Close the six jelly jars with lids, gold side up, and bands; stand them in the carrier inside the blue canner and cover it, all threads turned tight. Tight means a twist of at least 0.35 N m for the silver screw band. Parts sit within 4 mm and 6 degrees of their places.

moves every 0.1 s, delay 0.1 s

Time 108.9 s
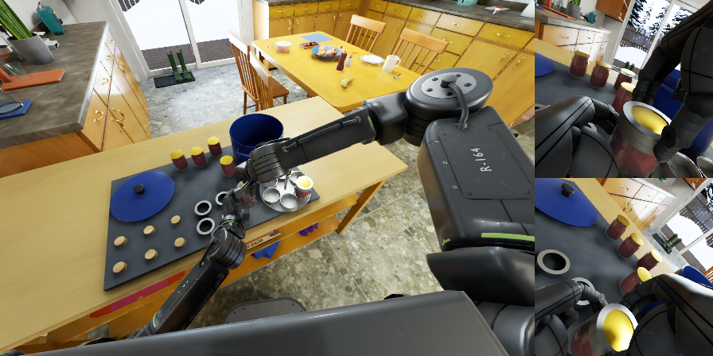C552 R483613331500600499452501587049t512509605i519571605m505570605r492536547l481535542e565540317 L482624330548546575584500445048t512491605i520431606m505431605r492464547l482465543e434626230

R500498499501520501500 L501498498501489500500t500501500i499500500m500501500r500501500
R500499500501494500500e503495499 L500499499501504500500t500502500i499499500m500500499
R500499500500472500500 L498499500500517500500t500502500i499499500m500499500
R500499500500452500500 L497500501500528500500t500502500i500498500m500498500
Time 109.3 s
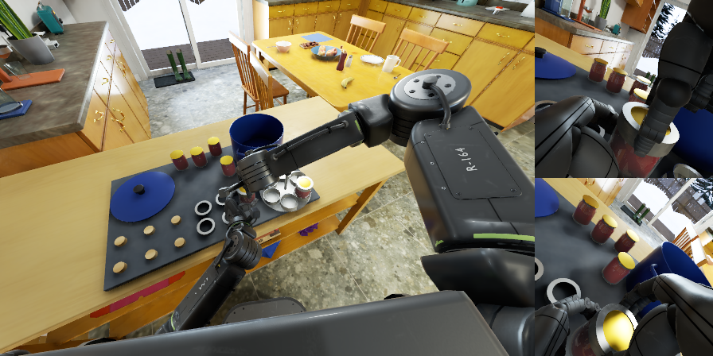C552 R483613331500600499459500591049t512509605i519571605m505570605r492536547l481535542e563540317 L482624330545545577586501449052t512494605i519429606m505430605r492465547l482465543e435626230

R499498500500441500500e524482492 L496499502500535500500t500505500i500495500m500494500r500500501l500500501
R499498500501441500500 L496499502500534500500i501494500m500494500r500501503l500501503
R499497500501447501500 L497499501500531500500t501503500l501502505
R500497500500454502500t504540487i498479496m500480494 L497499501500527500500r500501506l500501503
